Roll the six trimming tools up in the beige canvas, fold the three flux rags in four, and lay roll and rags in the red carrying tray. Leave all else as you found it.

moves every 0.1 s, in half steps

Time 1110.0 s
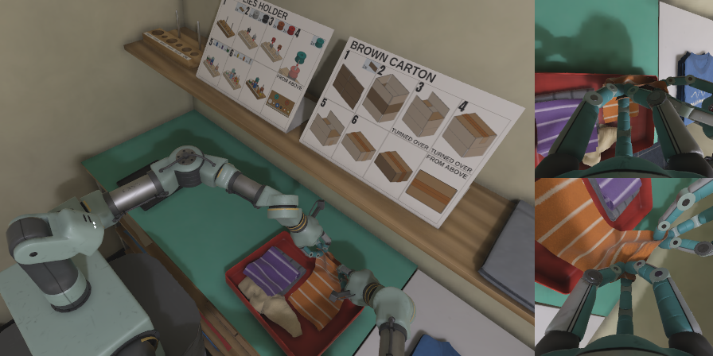C546 R570725376477568570534438571001t500495648i507505646m493509648e551673273 L556720394557582502580444479000t500506648i505497648m491495649e457665419

R516510513 L514512511502498498500
R509506508 L507506506
R504500503501500496500 L502500502
hold
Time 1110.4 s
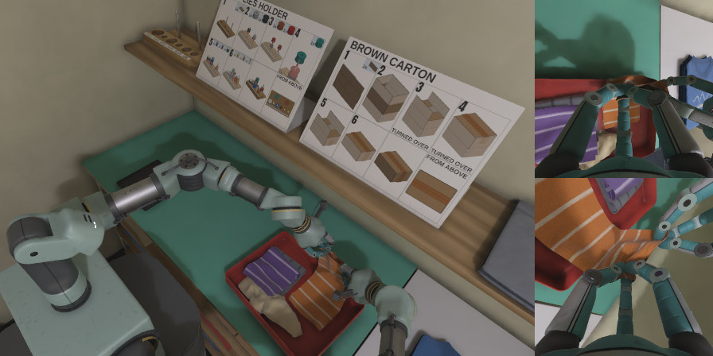C546 R573727377478568570531437571001t500495648i507505646m493509648e551674275 L558722395558582504580444479000t500506648i505497648m491494649e458667418

hold
hold
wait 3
R498504500 L496504499
R498512500 L496510497
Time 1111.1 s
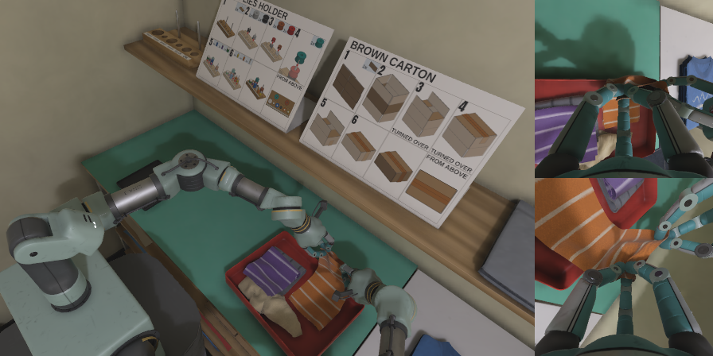C546 R573727377479568570531436571001t500495648i507505646m493509648e551674275 L558722395558582504580444479000t500506648i505497648m491495649e458667418

R500522500 L497520495
R500526500e504528511 L495526493
R500526498e502532511 L493528492e505518495
R499526496498498498500e502532511 L490526490e505520497
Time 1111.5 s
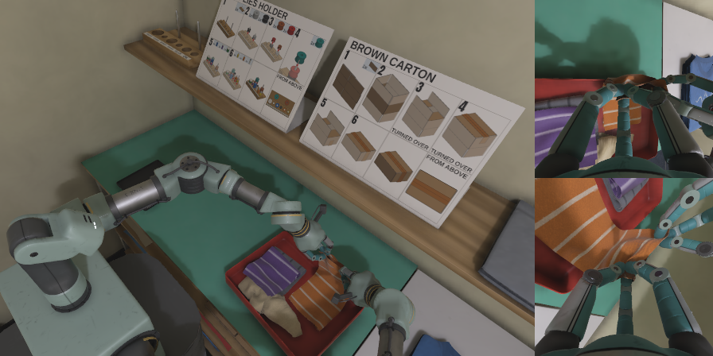C546 R573731377479568570531437571001t500495648i507505646m493509648e551677275 L558726395558582504580444479000t500506648i505497648m491494649e458670418

R495520493498496491500 L485522485502498498500e502512498
R490518488497492485500 L482520480
R485516485496488479500 L478518477504498499500
R481512482497486477500 L477516475
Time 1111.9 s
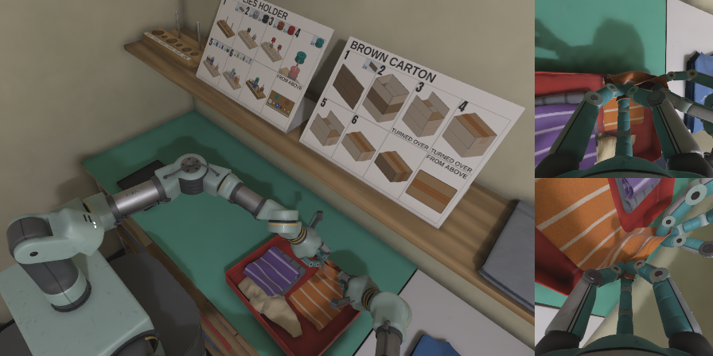C546 R573735376481570568524436573001t500495648i508505646m493509648e551679274 L556730392558581505580444479000t500506648i505497648m491495649e458671418

R481512482497484475500 L475514474506498501500
R481510482497486475500 L475512474
R481510482497486477500 L476512477506498499500
R479508481497486477500 L476514477
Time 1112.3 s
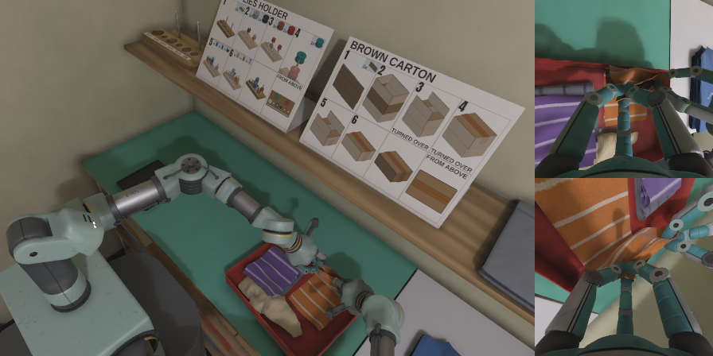C546 R571738373485574566509435575001t500495648i508505646m493509648e550679271 L553733388558581508581445478000t500506648i505497648m491495649e458670418

R479506483495486476500 L476512477506498499500
R479506483495486476500 L476510479
R482504486496488479500 L479508481
R484502488497490483500 L483506484504500501500
